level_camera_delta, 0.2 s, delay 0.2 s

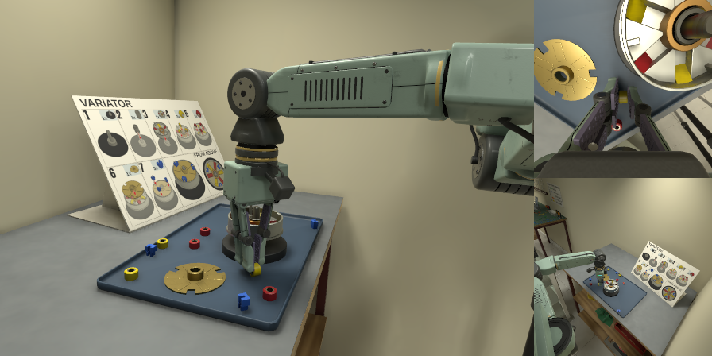R -11 236 499, 0 100 0, 85 0 52, 13. Base. Camera 273, 1 22 98, 100 -5 0

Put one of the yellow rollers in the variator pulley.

R509428530506486505495
